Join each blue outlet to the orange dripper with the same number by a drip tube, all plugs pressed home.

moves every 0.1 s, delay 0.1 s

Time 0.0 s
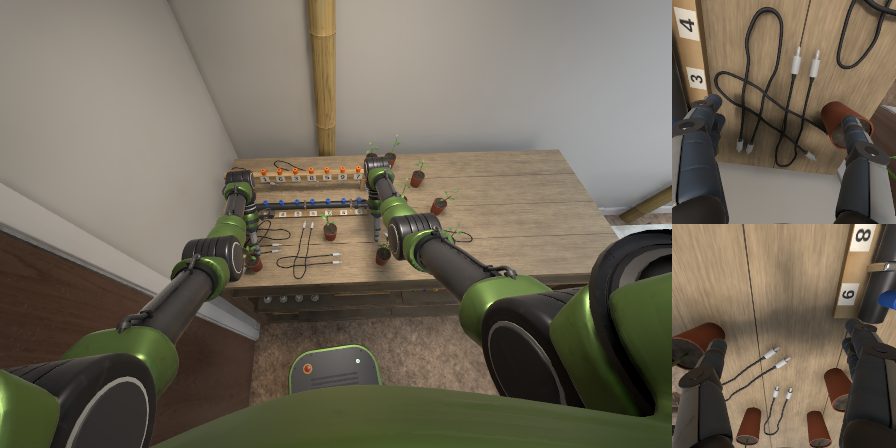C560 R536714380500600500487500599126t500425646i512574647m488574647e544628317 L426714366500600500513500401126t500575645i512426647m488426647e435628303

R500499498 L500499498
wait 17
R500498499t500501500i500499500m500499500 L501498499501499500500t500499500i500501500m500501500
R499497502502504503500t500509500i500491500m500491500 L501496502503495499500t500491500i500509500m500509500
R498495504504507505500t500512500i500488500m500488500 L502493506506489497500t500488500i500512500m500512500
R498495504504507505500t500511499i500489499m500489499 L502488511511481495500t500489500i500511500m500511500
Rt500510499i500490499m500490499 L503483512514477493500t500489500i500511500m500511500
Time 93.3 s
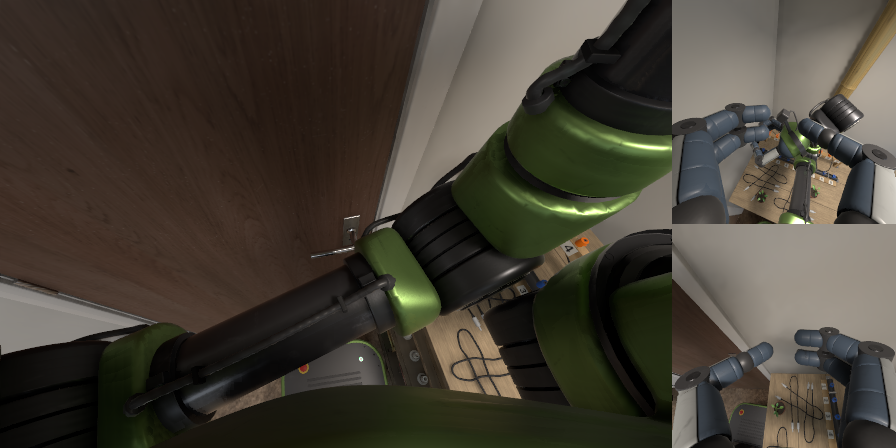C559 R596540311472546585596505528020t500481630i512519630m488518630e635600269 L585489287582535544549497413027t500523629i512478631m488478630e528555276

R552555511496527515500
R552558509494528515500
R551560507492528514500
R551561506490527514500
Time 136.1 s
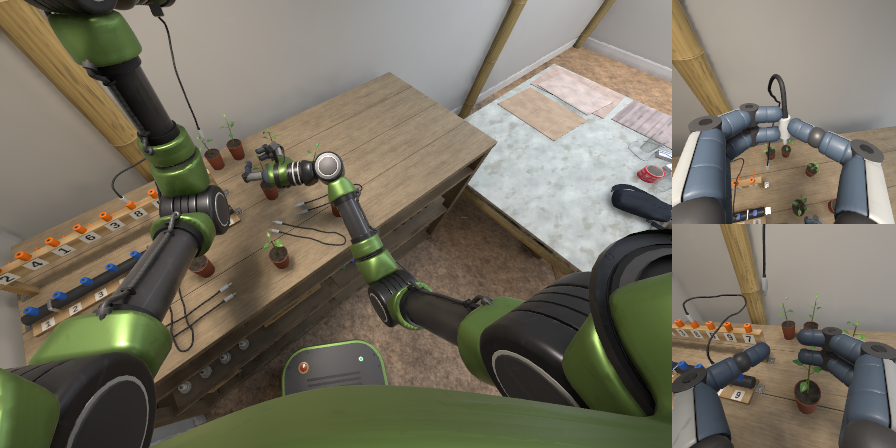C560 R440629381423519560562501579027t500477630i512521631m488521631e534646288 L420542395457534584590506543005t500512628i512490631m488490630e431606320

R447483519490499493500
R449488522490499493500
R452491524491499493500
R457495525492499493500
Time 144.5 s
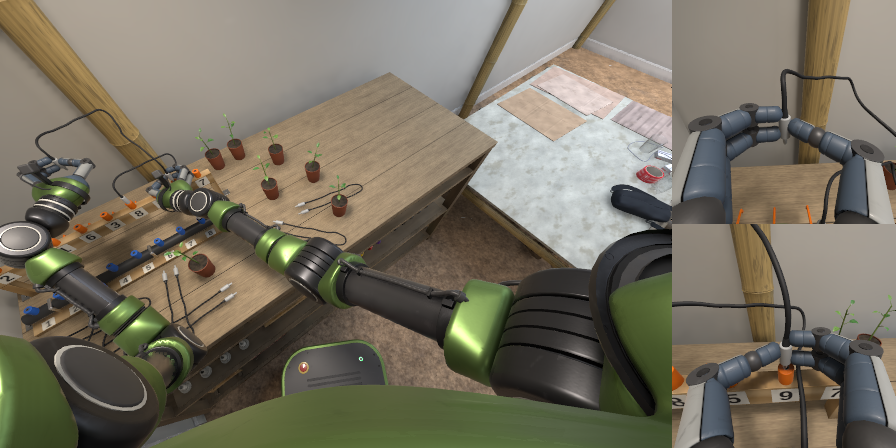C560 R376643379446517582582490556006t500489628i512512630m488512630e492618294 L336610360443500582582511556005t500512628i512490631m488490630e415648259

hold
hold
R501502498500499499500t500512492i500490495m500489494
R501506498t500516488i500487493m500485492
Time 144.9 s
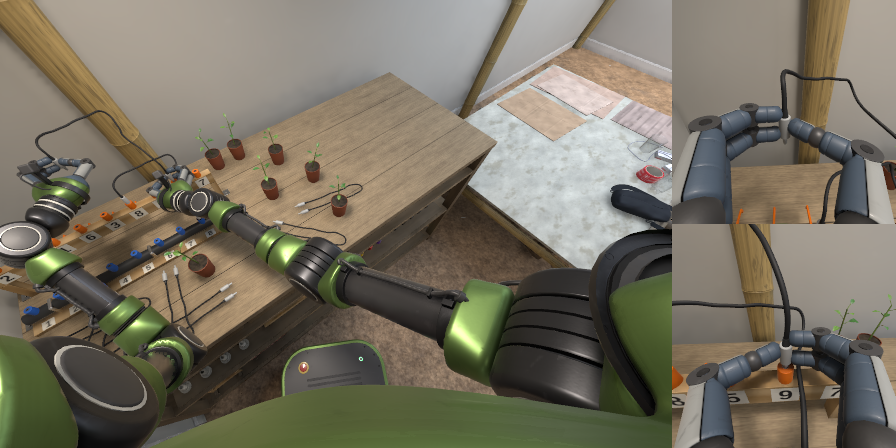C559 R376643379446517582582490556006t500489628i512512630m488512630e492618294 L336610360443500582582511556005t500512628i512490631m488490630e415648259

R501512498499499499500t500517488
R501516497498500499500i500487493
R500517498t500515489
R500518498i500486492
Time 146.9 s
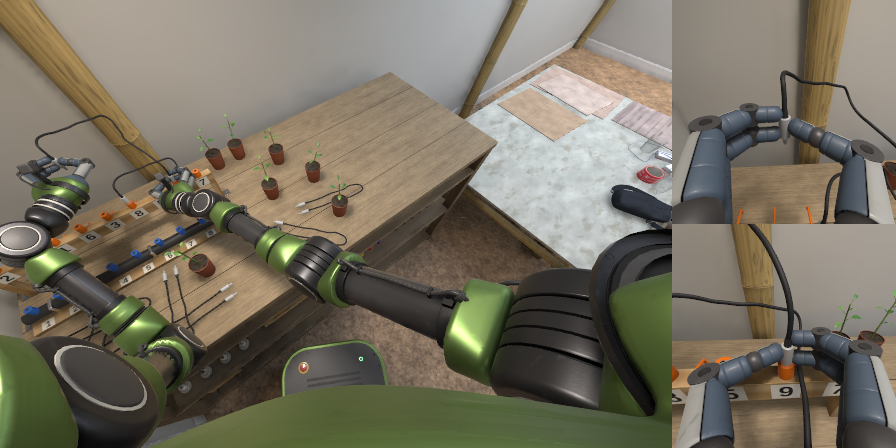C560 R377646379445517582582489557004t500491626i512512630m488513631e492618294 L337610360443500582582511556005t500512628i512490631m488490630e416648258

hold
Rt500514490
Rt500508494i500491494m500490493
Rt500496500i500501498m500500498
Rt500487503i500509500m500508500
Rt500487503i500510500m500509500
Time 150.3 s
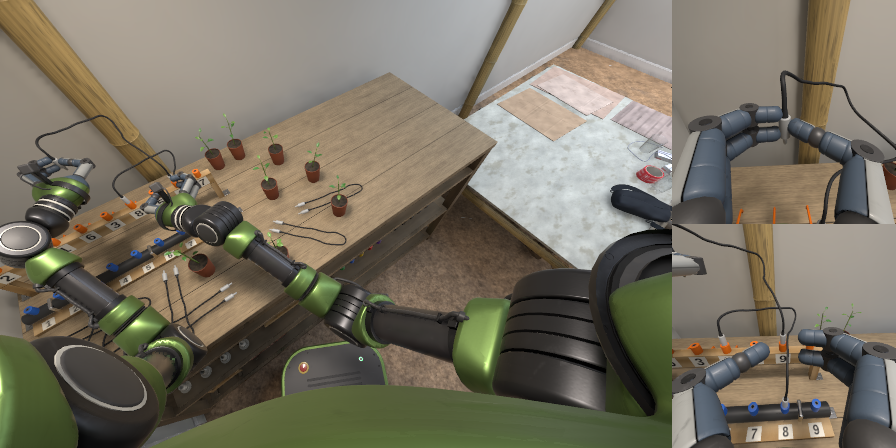C559 R393626355445517582582490557028t500477630i512522630m488521631e510641278 L336610360443500582582511556005t500512628i512490631m488490630e415648259

R502499500 L502499501500501501500 B501499502
R503499501500501500500 L503499502 B502497505
R504499502500502500500 L504498505500502500500 B503495508
R505499502500503500500 L506498507500503500500 B504493510
R506498502500503500500 L507498509500503500500 B506491513
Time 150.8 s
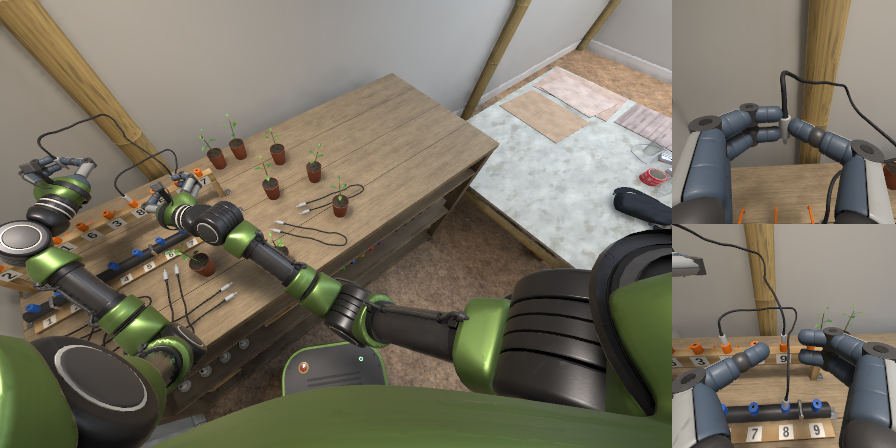C559 R394627356446517582582490556028t500477630i512522630m488521631e510641278 L337610361444500583582511556005t500512628i512490631m488490630e415648260

R507499503500503500500 L507499511500504500500 B507489516
R507499504500504500500 L508499513500504500500 B507488517
R508499505500505500500 L509498513501504500500 B507487518
R508498504500505500500 L510498513501504500500 B508487519
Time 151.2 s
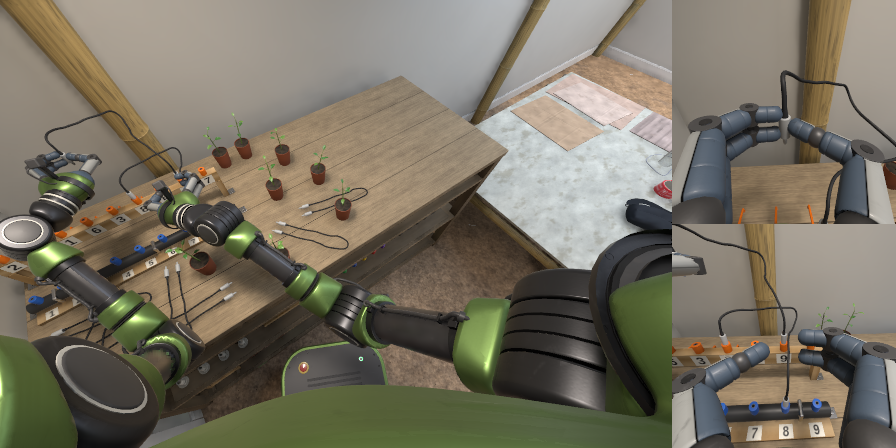C559 R396627358449517585584490553028t500477630i512522630m488521631e510641277 L339610365448500585585511552005t500512628i512490631m488490630e414647261

R508499504500505500500 L509499512500505500500 B509487520
R508499504501504500500 L509499513500505500500 B508488519
R507499504501504500500 L509499513500505500500 B507488518
R507499503500504500500 L509499511500504500500 B507489517
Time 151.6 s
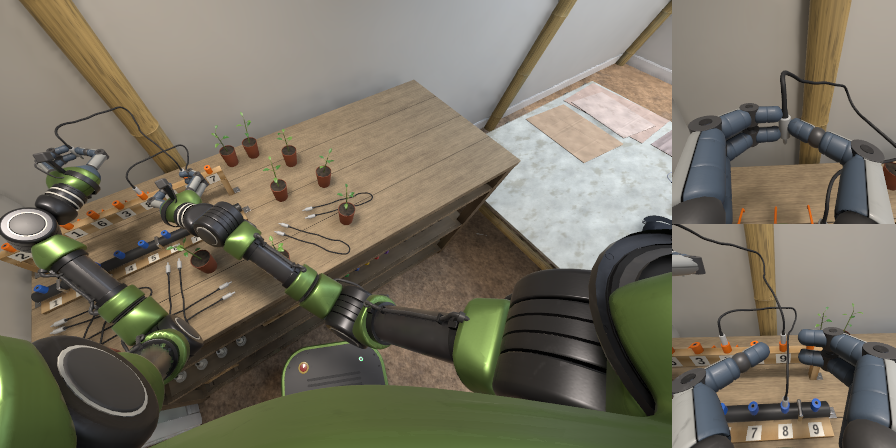C559 R398627359454517587587490548028t500477630i512522630m488521631e510641277 L342610370453500588588511547005t500512628i512490631m488490630e413646263

R507498502500504500500 L509498509500504500500 B507490515
R506499502500503500500 L508498508500503500500 B505492513
R505499502500503500500 L506499506 B504493510
L504499503500502500500 B503495506
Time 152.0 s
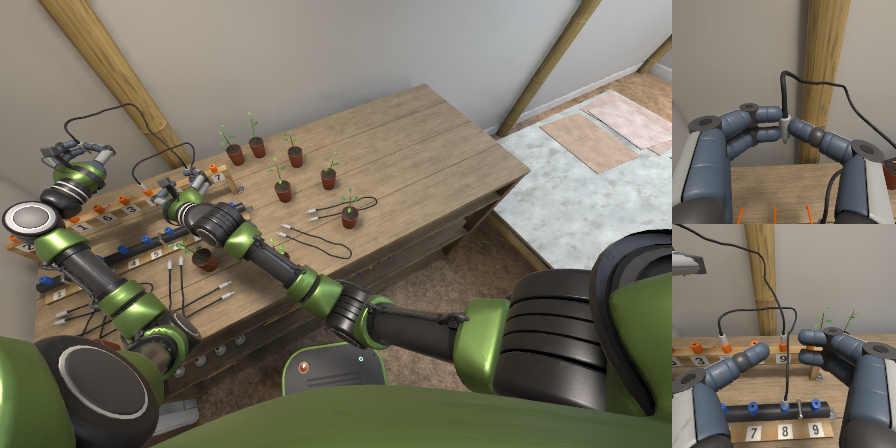C560 R400626361458517589589489544028t500477630i512522630m488521631e510641277 L344610374457500590590511543005t500512628i512490631m488490630e412645265

L503498501 B501498503
R502499499
hold
L501499499
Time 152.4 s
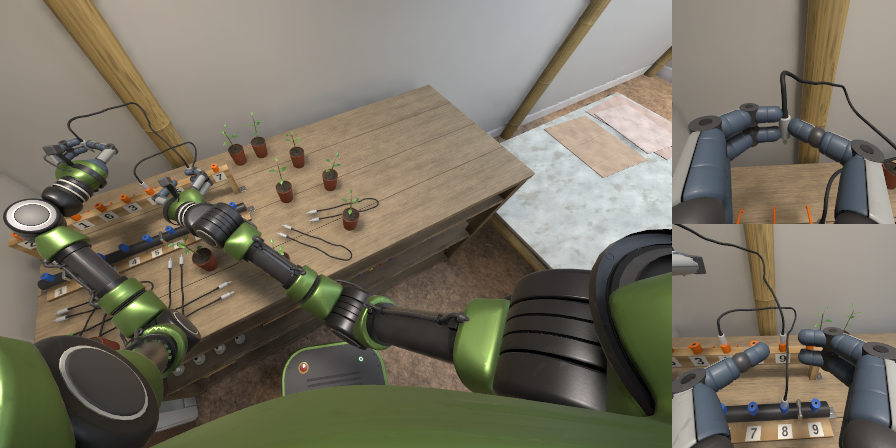C560 R401626361460517590590489542028t500477630i512522630m488521631e510641276 L345610375459500591591511541005t500512628i512490631m488490630e411645266

hold
hold
hold
hold
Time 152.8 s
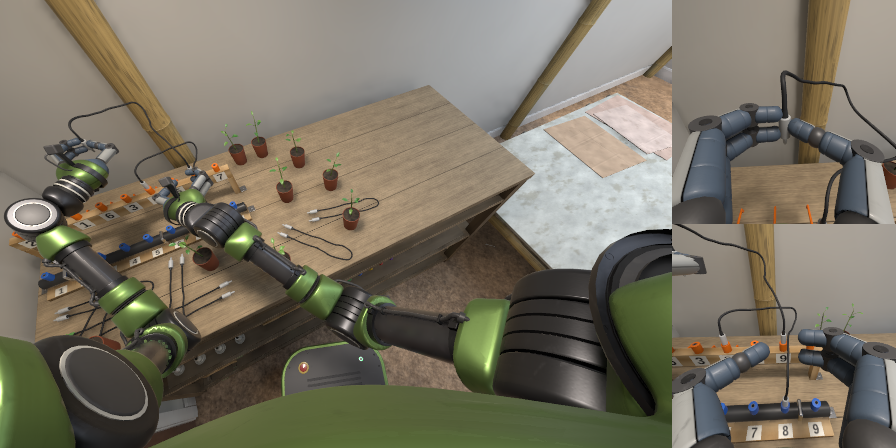C559 R401626361460517590590489542028t500477630i512522630m488521631e511641277 L346610375459500591591511541005t500512628i512490631m488490630e412645266

hold
R508496501 L510501496505501497500
R516492504 L520503492511502493500
R530484509499501500500 L535508482519501487500
R540477513498502500500 L547511474524500482500
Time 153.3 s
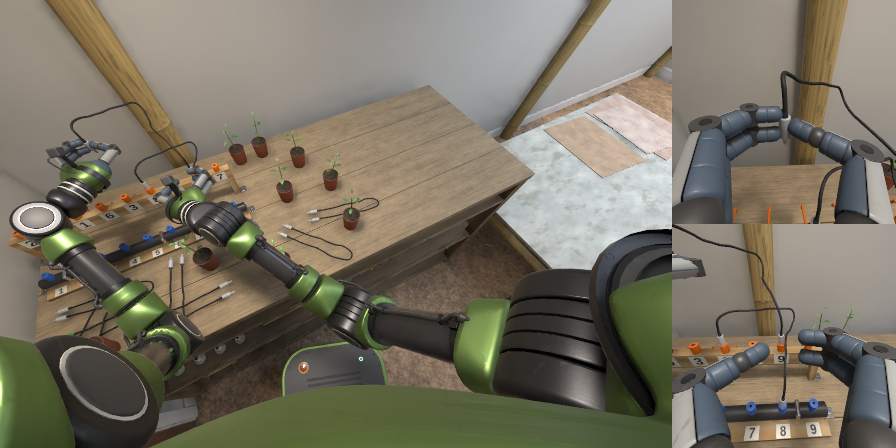C559 R403626362460517590590489542028t500477630i512522630m488521631e512642277 L348610375460497591591505541005t500512628i512490631m488490630e414646264

R546470518498503502500 L559514470521500482500t500493497i500506497
R545467521497503504500 L568514474513501486500t500492496i500507496m500507496
R537466524498503506500 L575512486501503496500t500491495
R527467525498504507500 L578511500490505505500i500508496m500508496
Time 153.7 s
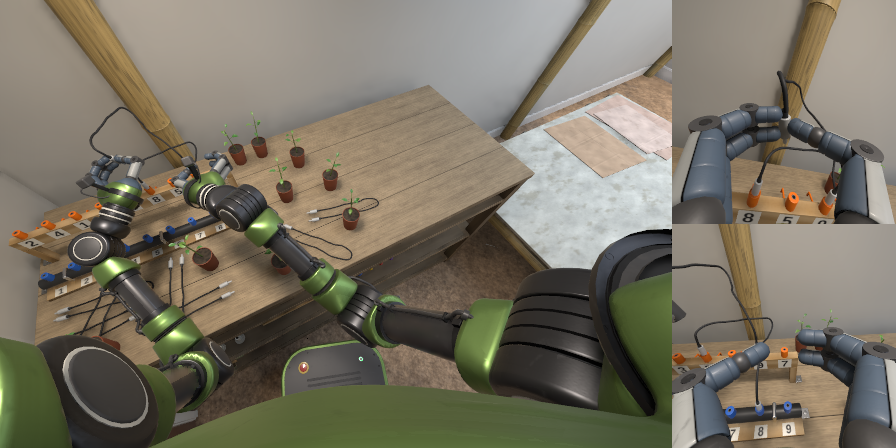C559 R417617368462519591591492540028t500477630i512522630m488521631e517644279 L367614366458484589590477538005t500512628i512490631m488490630e432654250

R519470524499503507500 L574514511482503511500t500493496i500507496m500507496
R517474522499502505500 L567519515478499514500t500492495i500508496m500508496
R519479515501500501500 L560526515479494513500t500491495
R522483507502498497500 L555531514483489510500
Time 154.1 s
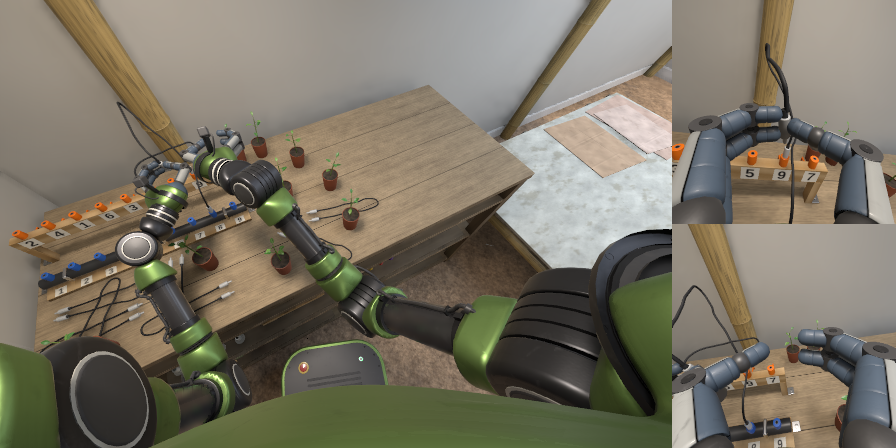C559 R425606376464518591593500537028t500477630i512522630m488521631e517642284 L393620368461496592592492538005t500512628i512490631m488490630e441655242

R523489498504496493500 L552540511490488508500t500493496i500507496m500507496
R522494493504495492500 L547547507497490506500t500494497i500506497m500506497
R515497493503496493500 L533555502500494504500
R508498495 L517559499
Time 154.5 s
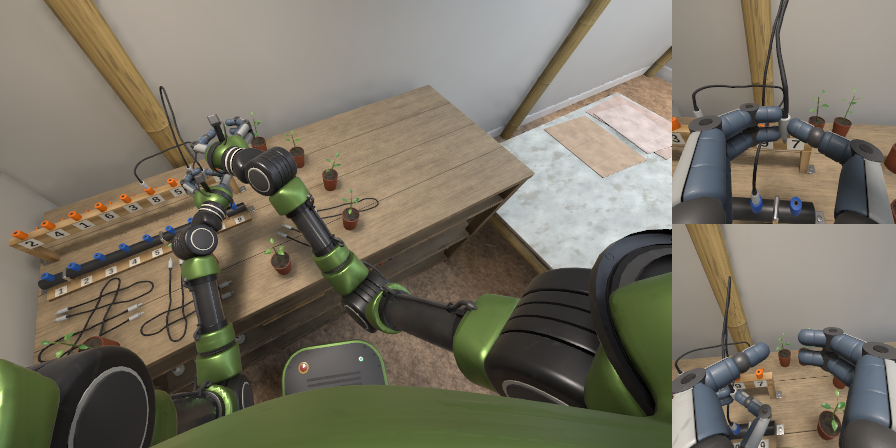C559 R433602378461517591591493540028t500477630i512522630m488521631e519643285 L411634372449504586586508550005t500512628i512490631m488490630e444655235

L506555499500499501500
L501548499
L500536499
L501526499
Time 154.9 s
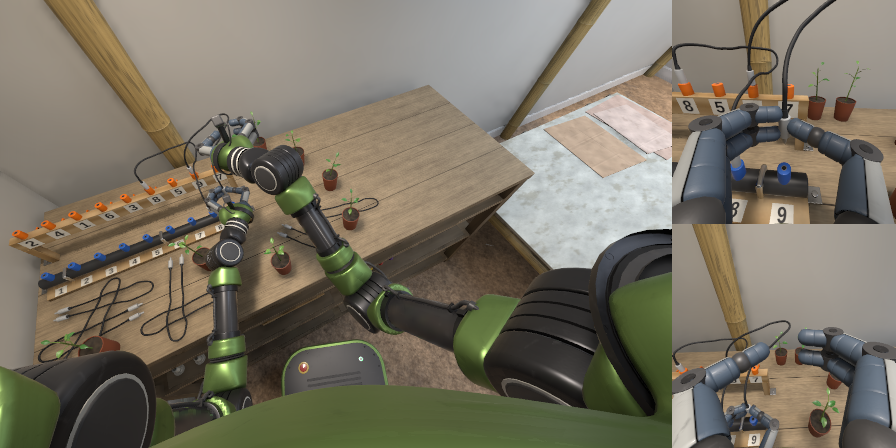C559 R434601377460517590590490542028t500477630i512522630m488521631e520643285 L415653372447503585584510553005t500512628i512490631m488490631e445655231

L501514499
hold
hold
hold
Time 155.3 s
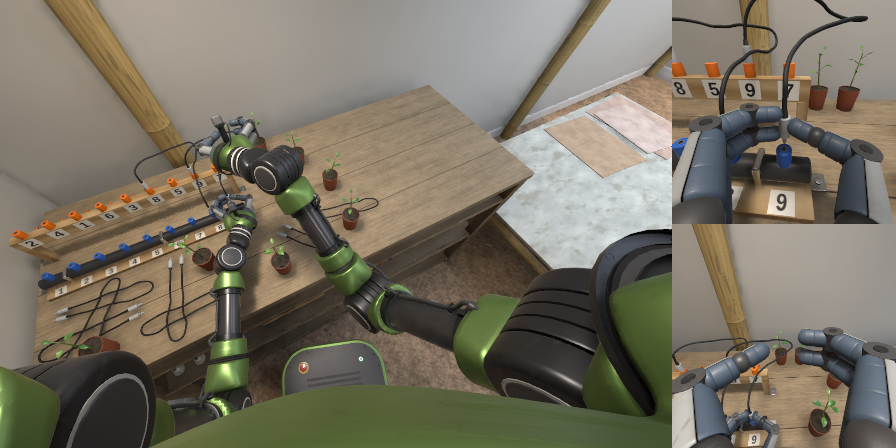C559 R434601377460517590590490542028t500477630i512522630m488521631e520643285 L415661372447503585584510553005t500512628i512490631m488490631e445655231

hold
hold
hold
hold
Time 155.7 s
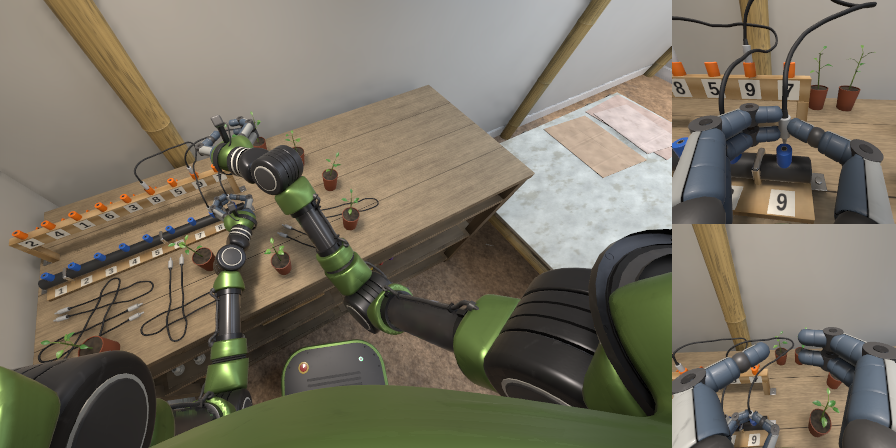C559 R434601377460517590590490542028t500477630i512522630m488521631e520643285 L415661372447503585584510553005t500512628i512490631m488490631e445655231

L500502499499500499500
L500505500498500499500
L500506500498500499500
L500506500
L501506499
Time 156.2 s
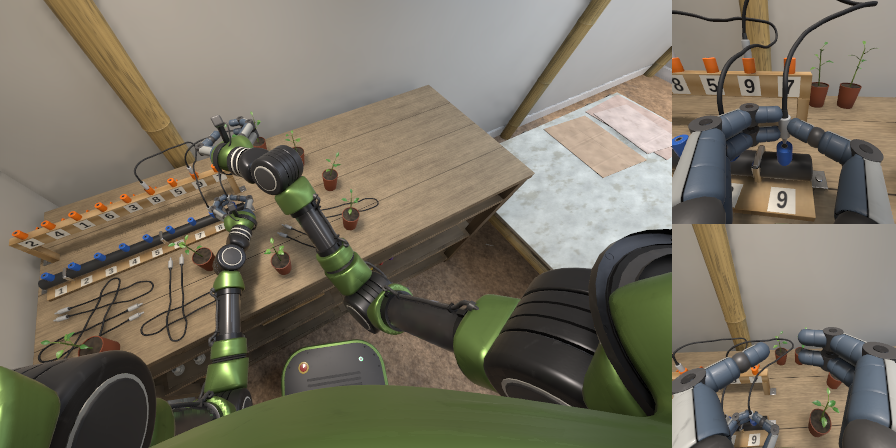C559 R434601377460517590590490542028t500477630i512522630m488521631e520643285 L415662373447505585585510552005t500512628i512490631m488490631e445655231

L501505499
L501504499
hold
Lt500492496i500507496m500507496
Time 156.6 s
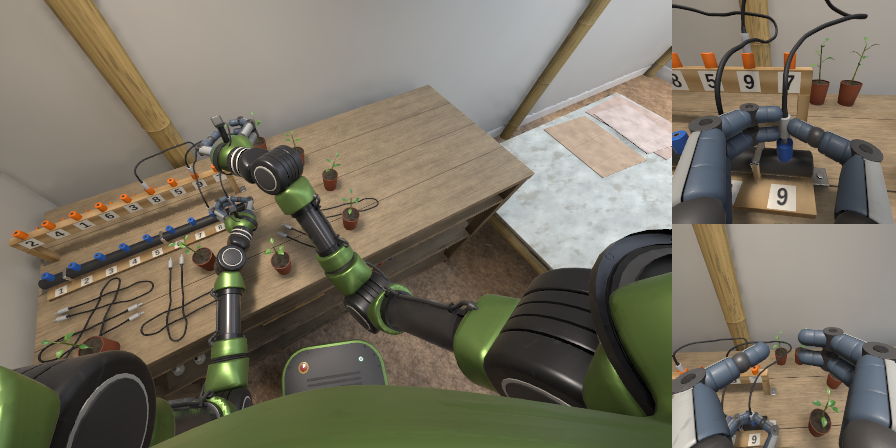C559 R434601377460517590590490542028t500477630i512522630m488521631e520643285 L415664373447505585585510552005t500512628i512490631m488490631e444655231

R501500500 Lt500491495i500508495m500508495
Lt500492495
Lm500508496
L501502499t500491494i500509494m500509495
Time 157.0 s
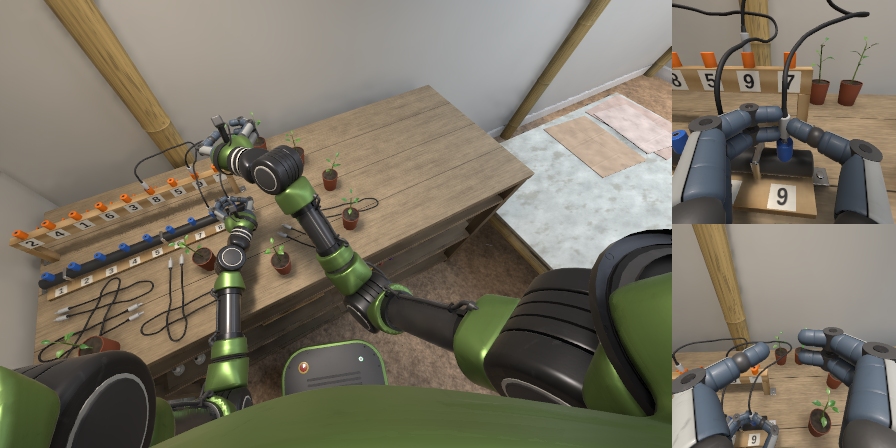C559 R434601377460517590590490542028t500477630i512522630m488521631e520643285 L414664373447505585585510552004t500511628i512490631m488490630e444655231

L501505499t500485490i500514491m500514492
L502508499t500484489i500515491m500515491
L502511499499500499500i500515490
L502511499
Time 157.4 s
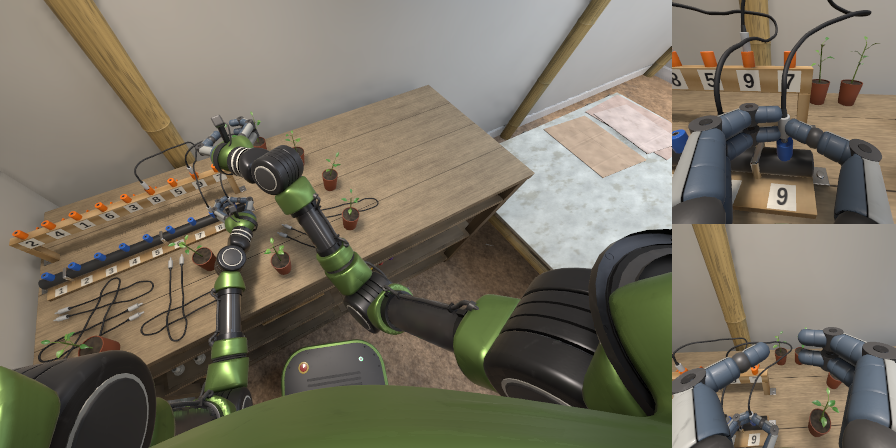C559 R434601377460517590590490542028t500477630i512522630m488521631e520643286 L414665373447505585585510552002t500509626i512490631m488490631e444655232

L501512500
L501513500498501500500
L502513499
L503513498
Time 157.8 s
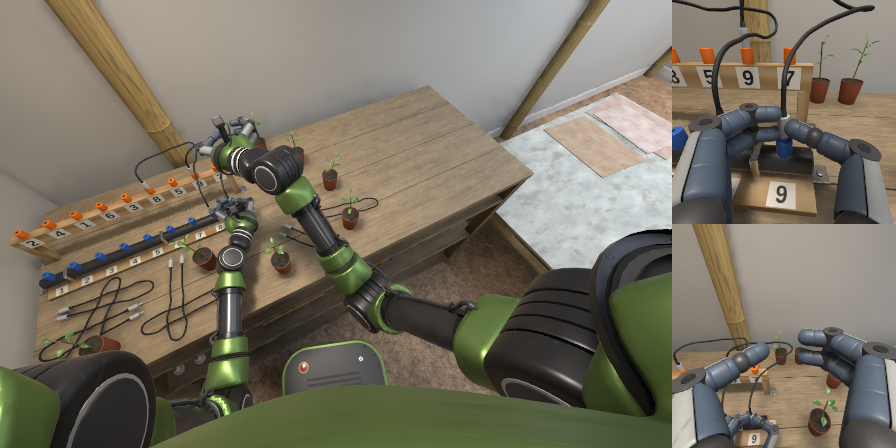C559 R434601377460517590590490542028t500477630i512522630m488521631e520643286 L414665374447505585585510552002t500509626i512489631m488490631e444655233

L502511498499500499500
L502511499
hold
hold
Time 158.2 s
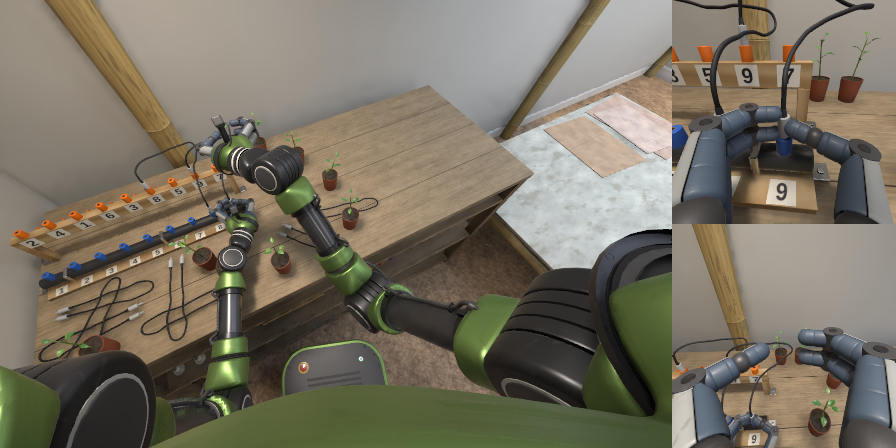C559 R434601377460517590590490542028t500477630i512522630m488521631e520643286 L414666373447506585585510552002t500509626i512490631m488490631e444655232

hold
hold
L501506499
L500502499500500499500
L500499499
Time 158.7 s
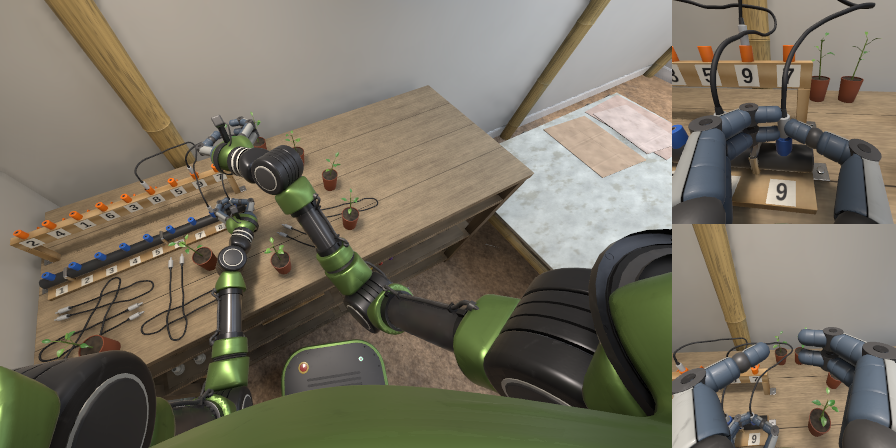C559 R434601377460517590590490542028t500477630i512522630m488521631e520643286 L414666373447506585585510552002t500509626i512490631m488490631e444655233

L500496499501500500500
hold
hold
Lt500487491i500514491m500514491
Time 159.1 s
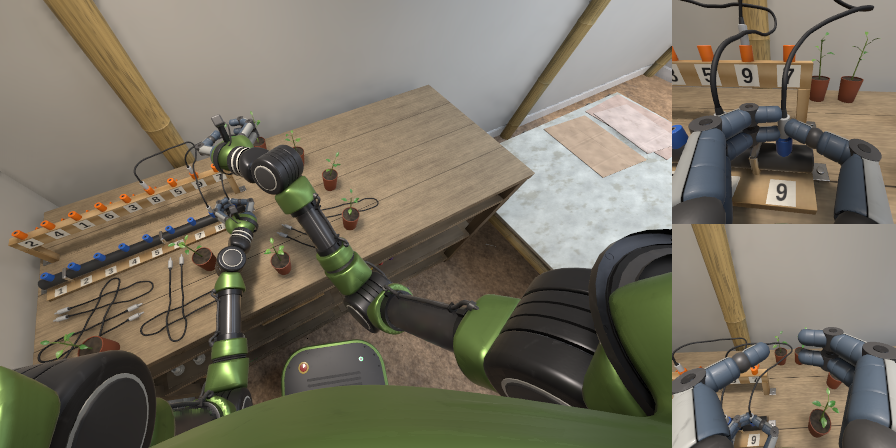C560 R434601377460518590590490542028t500477630i512522630m488521631e520643285 L415666372447506585585510552002t500509626i512490631m488490631e445655231

Lt500486490i500515490m500516490
hold
Rt500504500i500496500m500497500 Lm500515490
Rt500503499i500498500m500498500 Lt500492494i500509493m500509493
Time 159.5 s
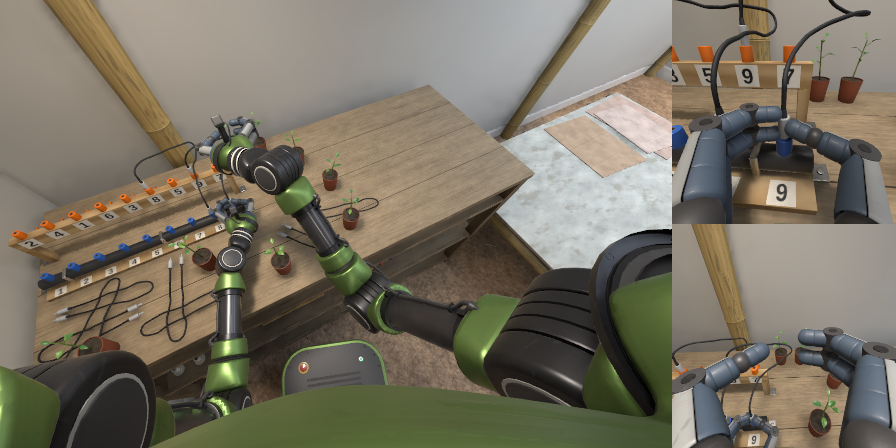C560 R434601376460518590590490542027t500477630i512522630m488521631e520643285 L415666372447506585585510552002t500509626i512490631m488490631e445655231

Rt500503500i500497500m500497500 Lt500504500i500498498m500498498
Rt500503498m500497499 Lt500512503i500490500m500489500
Rt500507497i500495498m500495498 Lt500513504i500488501m500488501
Rt500502500i500499500m500498500 Lt500512504i500490501m500490501
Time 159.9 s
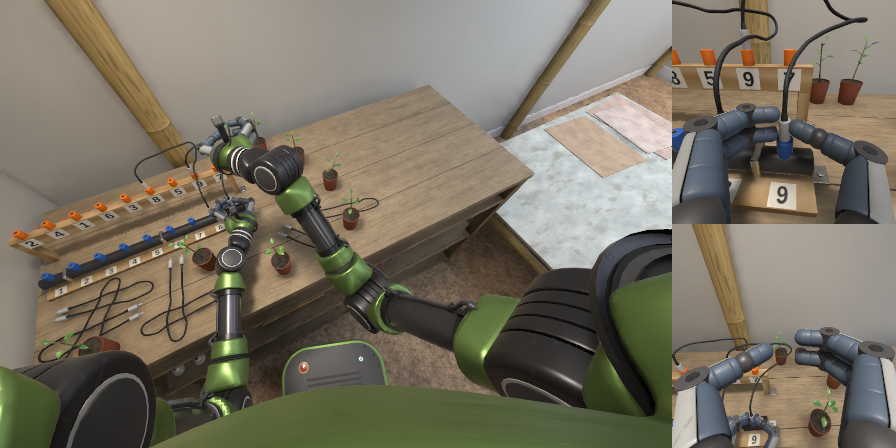C559 R434601377460517590590490542020t500481628i512519630m488518630e520643285 L415665372447505585585510552014t500516627i512485630m488485630e445655231

Rt500498502i500500501m500501501 Lt500505501i500496500
Lt500501500m500499500
hold
Lt500499500
L502498497
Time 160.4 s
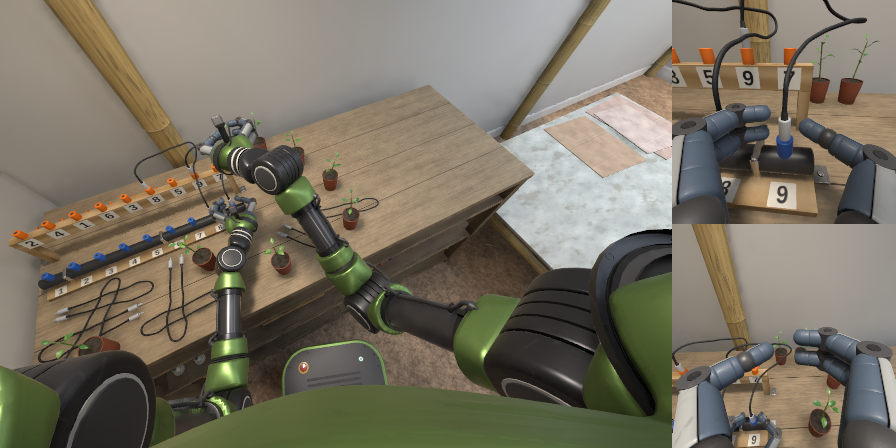C559 R434601377460517590590490542019t500481630i512518631m488518631e520643285 L415665372447506585585510552028t500524630i512479630m488478631e445655231

L507493489
L514487478
L523479464
R502499499501500499500 L530472454
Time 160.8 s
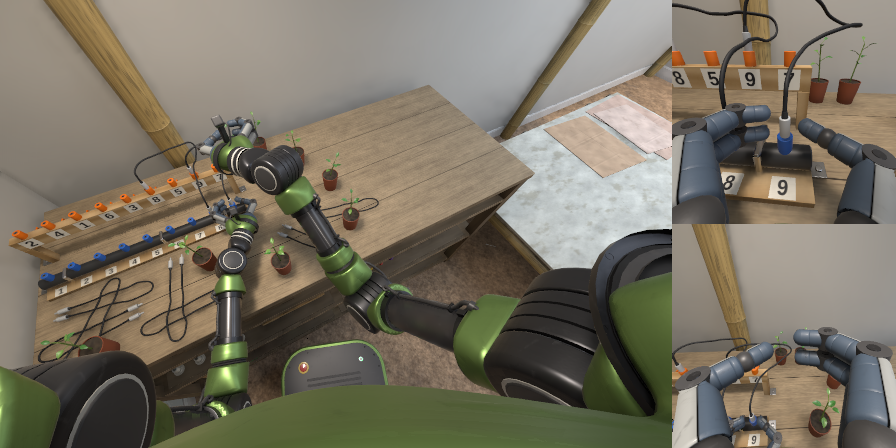C560 R434601377460518590590490542020t500481630i512518631m488518631e520643285 L416663369447506585585510552027t500523630i512479630m488478631e445654227

R505500500503500497500 L529472453500500500500
R510503502506499493500 L522476459499500498500
R519507505511498487500 L509483473498499496500
R527510508516496480500 L499490486497499495500
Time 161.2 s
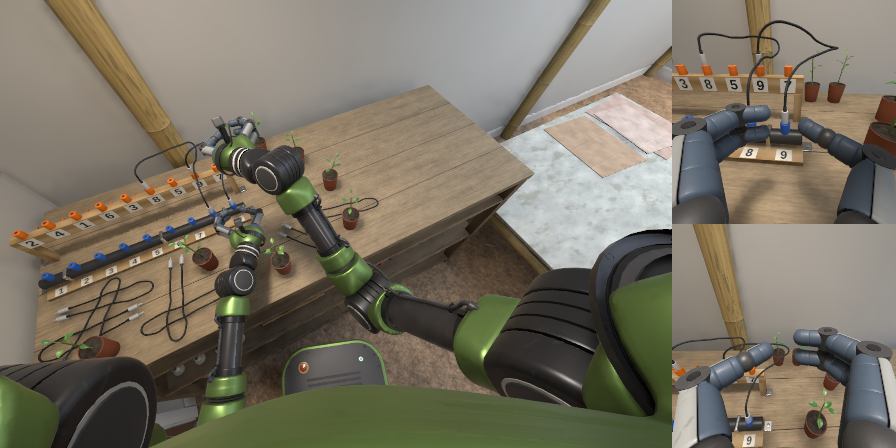C559 R436602377460516590590485542020t500481630i512518631m488518631e521643285 L425654354447507585585509552027t500523630i512479630m488479631e445651212

R534512510520494474500 L491494496497500494500
R537513509522493470500 L487495501498501493500
R538515507523491467500 L486494504499502493500
R538515505523490467500 L486492506500504493500
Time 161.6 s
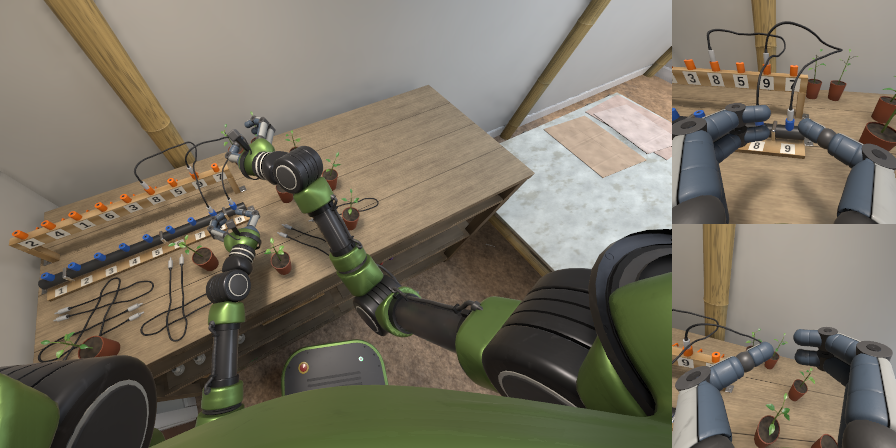C559 R446606380458508590578452540020t500481630i512518631m488518631e527646284 L423652351448514584585505552027t500523630i512479630m488479631e446650209

R537517504522488466500 L488488507501505494500
R537517504521487466500 L491485507502506495500
R538518503520486466500 L495482507503507496500
R539518503520485466500 L498480506503509497500
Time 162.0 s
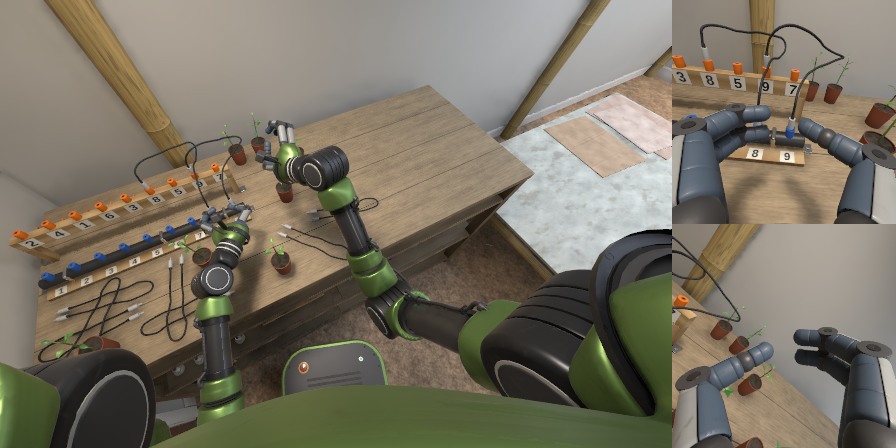C559 R459612382447503585544416530020t500481630i512518631m488518631e533648283 L419648354454517587588498547027t500523630i512479630m488479631e449652214

R541519503519484466500 L503477505503510498500
R543518504518484465500 L507476503503510500500
R546518506516484465500 L513477502502511501500
R548518508515484464500 L518477501501512502500
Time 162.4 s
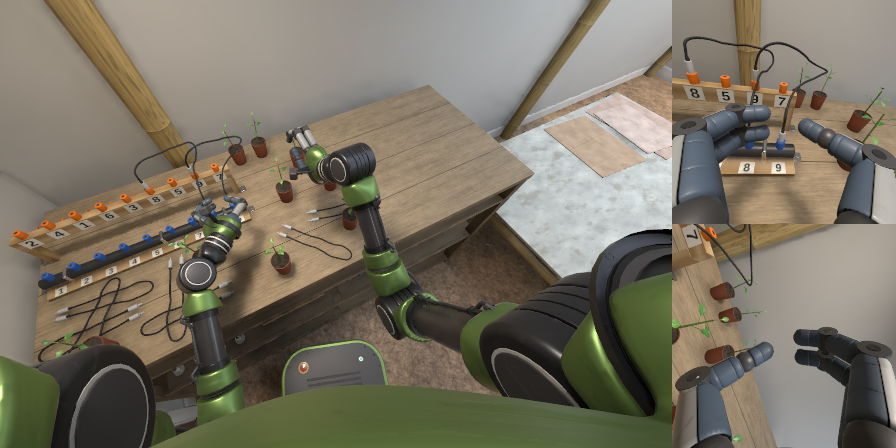C559 R473619383434509575501401513020t500481630i512518631m488518631e539649282 L419641356465515592593494537027t500523630i512479630m488479631e450653218

R550518509514483464500 L522479500499513503500
R551518508512483464500 L524481498498513503500
R551518507510482464500 L525482497497513503500
R550518505509480464500 L525483497497513502500
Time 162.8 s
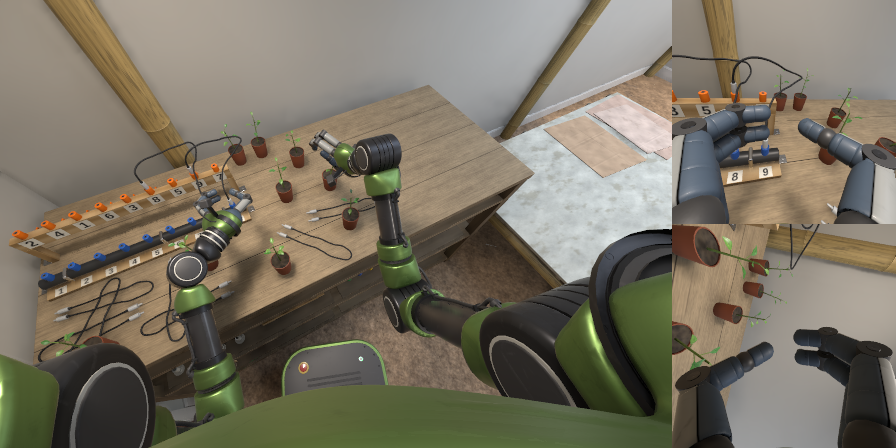C559 R490626386428528563458410491020t500481630i512518631m488518631e543649285 L427634356478515597597497522027t500523630i512479630m488479631e449653221

R549519503507479464500 L524485497497513501500
R547519501505477465500 L522486496497513501500
R545519498503476466500 L520485496497513501500
R543519495501475466500 L517485496497514500500
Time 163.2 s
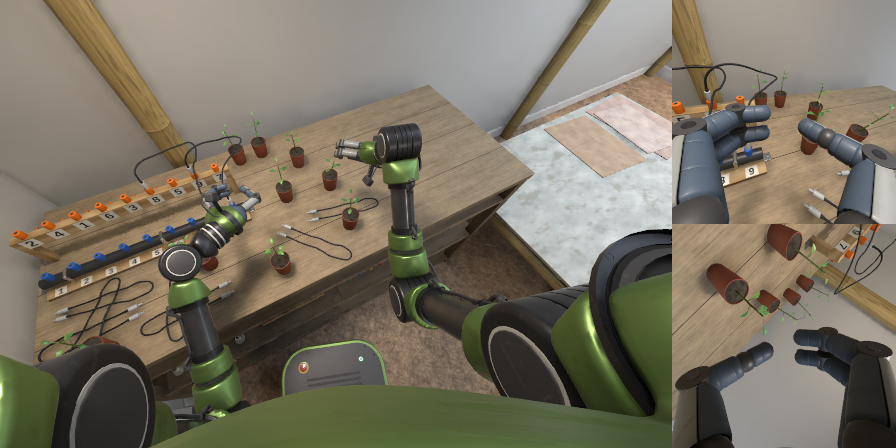C559 R508633387431554548429437469020t500481630i512518631m488518631e546647290 L436628355494518598600499507027t500523630i512479630m488479631e448654225

R541519492499474467500 L515484495498514499500
R540518490497473468500 L513483495499515499500
R540516488495472469500 L511482494500515499500
R539514488494472470500 L508481493501515499500
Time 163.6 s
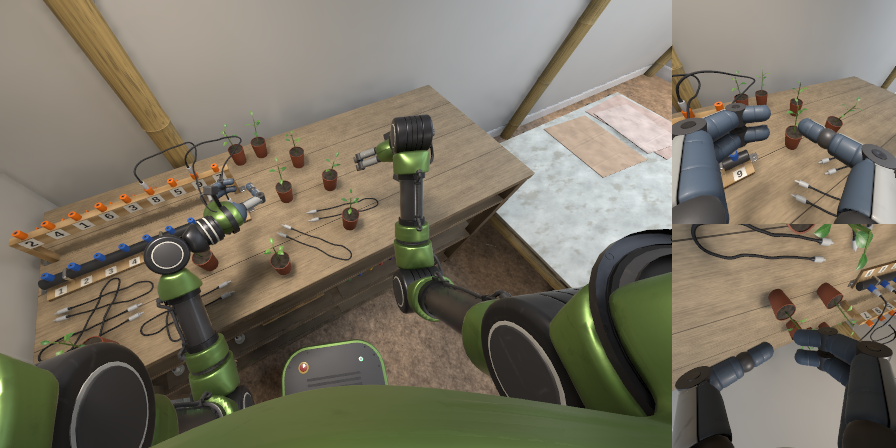C559 R523641385445579528423466445020t500481630i512518631m488518631e548645293 L442623354510521597599499490027t500523630i512479630m488479631e445655232

R537511489494473473500 L506482492502514500500
R533509491494475476500 L505483491502513500500
R528506492494479479500 L504485492502511500500
R524503494495482483500 L502487492502510500500
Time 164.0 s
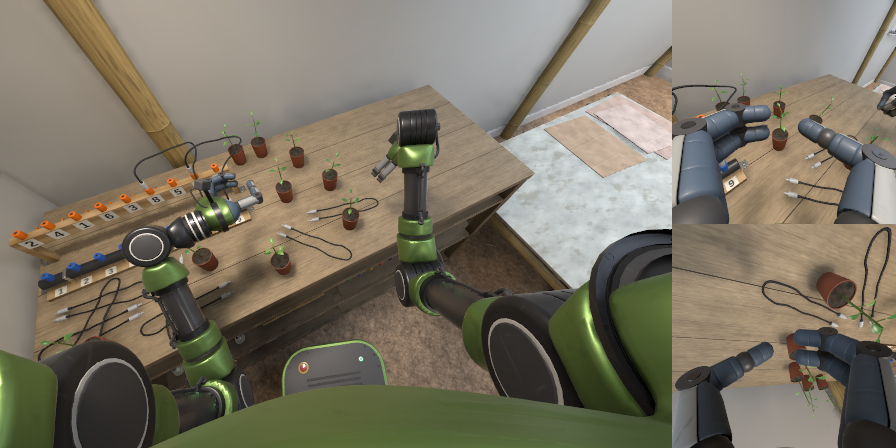C560 R537646381469595507438485423020t500481630i512518631m488518631e549644296 L445617351527519594596499473027t500523630i512479630m488479631e443655239

R519502495496486487500 L501489493502508500500
R514501496497489490500 L500492494501506500500
R508501497 L500494496
R504500498499497497500
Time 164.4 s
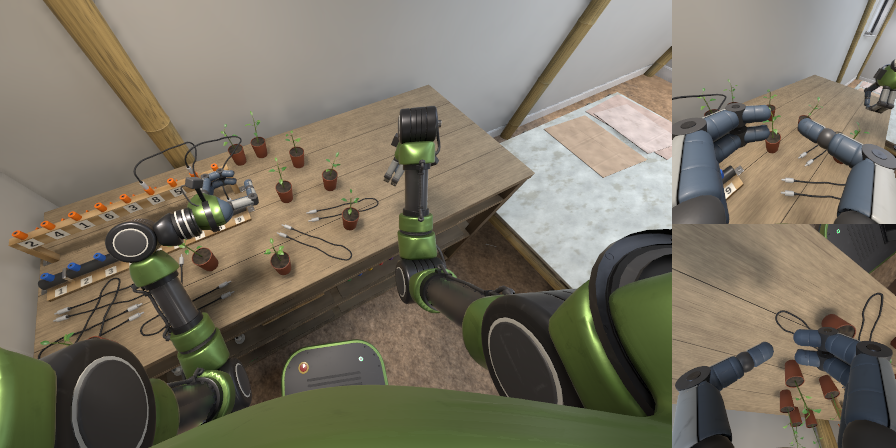C560 R544647379486599497451491413020t500481630i512518631m488518631e549643297 L445613349537517591593500463027t500523630i512479630m488479631e440655243

hold
R500499499
L501500499501500500500
hold
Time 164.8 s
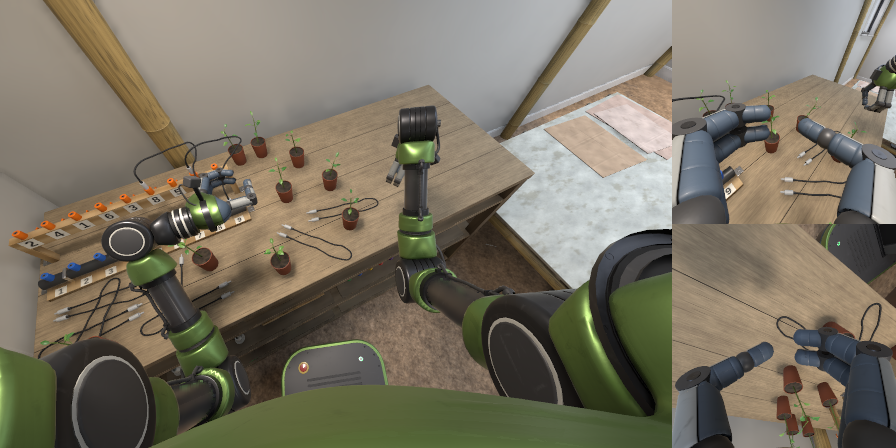C560 R545647379489599496453491412020t500481630i512518631m488518631e549643298 L445612349538518591592500462027t500523630i512479630m488479631e440655244

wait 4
L499500499
R500500498
hold
hold
